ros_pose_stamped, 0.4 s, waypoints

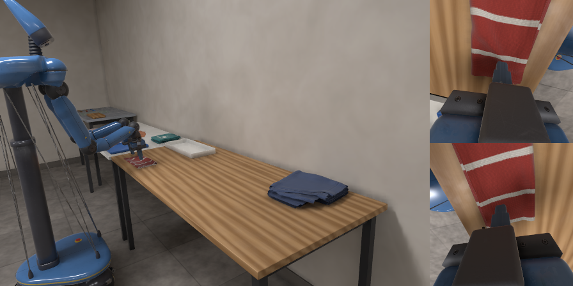R 531 -97 53, 14 8 -99, 99 -2 14, 0. L 532 77 53, 14 -9 -99, -99 -1 -14, 0. Base. Camera -123 -2041 628, 53 81 -24, 83 -56 -5
right_pose: {position: {x: 0.5306, y: -0.0972, z: 0.0526}, orientation: {x: 0.709, y: 0.701, z: 0.078, w: 0.018}}
right_gripper: {position: 0.0000}
left_pose: {position: {x: 0.5321, y: 0.0770, z: 0.0532}, orientation: {x: -0.706, y: 0.703, z: -0.080, w: 0.018}}
left_gripper: {position: 0.0000}
base: {forward: 0.0000, left: 0.0000, turn_left: 0.000}

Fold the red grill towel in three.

right_pose: {position: {x: 0.5502, y: -0.1046, z: 0.0401}, orientation: {x: 0.709, y: 0.702, z: 0.065, w: 0.014}}
right_gripper: {position: 0.0004}
left_pose: {position: {x: 0.5512, y: 0.0868, z: 0.0408}, orientation: {x: -0.707, y: 0.704, z: -0.067, w: 0.012}}
left_gripper: {position: 0.0001}
base: {forward: 0.0001, left: -0.0001, turn_left: 0.000}
